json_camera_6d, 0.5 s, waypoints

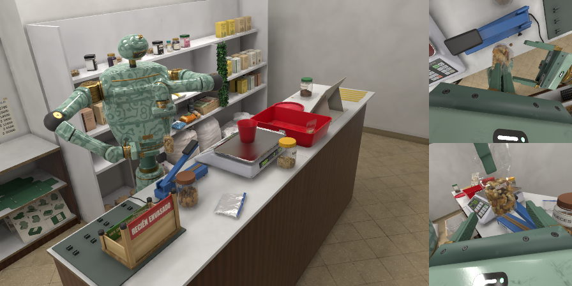R -290 22 1652, 96 -14 25, 29 40 -87, 100. L -232 -60 1638, 9 95 31, -96 17 -24, 2. Base. Camera 942, -5 -90 -44
{"right": {"position": [-0.290, 0.022, 1.652], "rotation": [-0.023, -0.906, -0.424, 0.292, 0.399, -0.869], "gripper": 0.100}, "left": {"position": [-0.232, -0.060, 1.638], "rotation": [0.280, 0.279, -0.919, -0.956, 0.170, -0.239], "gripper": 0.002}, "base": [0.000, 0.000, 0.000]}

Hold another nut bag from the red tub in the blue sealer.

{"right": {"position": [-0.290, 0.022, 1.652], "rotation": [-0.024, -0.906, -0.423, 0.292, 0.398, -0.870], "gripper": 0.100}, "left": {"position": [-0.233, -0.060, 1.638], "rotation": [0.279, 0.278, -0.919, -0.956, 0.169, -0.239], "gripper": 0.000}, "base": [0.000, 0.000, 0.000]}
